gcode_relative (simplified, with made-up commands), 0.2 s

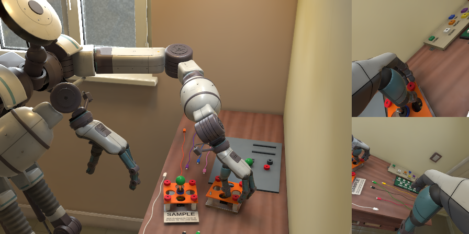R 618 -331 319, 0 0 -100, 100 0 0, 119, tips 21 -14 152, 30 130 154, 6 130 155. L 873 51 73, 1 -1 -100, -100 7 -1, 29, tips 22 -33 153, 34 -82 155, 9 -82 154. Base. Camera 1216 -1279 1059, -35 82 -45, 92 40 1

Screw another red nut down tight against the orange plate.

T2 G91 G1 X-1.1 Y-1.5 Z-0.7 A-0.1 B0.2 C18.0 S28.5
